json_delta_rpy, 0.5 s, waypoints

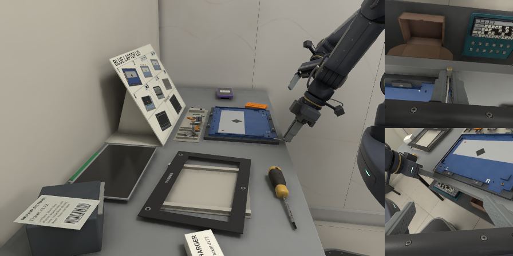R 361 -287 139, 35 78 -52, 74 -57 -35, 110. L 398 -22 24, 42 7 -91, -17 99 0, 7. Base. Camera 427 888 396, 28 -88 -37, -95 -31 1

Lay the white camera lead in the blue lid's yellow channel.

{"right": {"position": {"x": 0.1, "y": 0.1, "z": 0.0}, "rotation": {"roll": -0.1, "pitch": -0.1, "yaw": 0.0}}, "left": {"position": {"x": 0.8, "y": 0.1, "z": -2.0}, "rotation": {"roll": 0.0, "pitch": 0.1, "yaw": 0.0}, "grip": 0.15}}
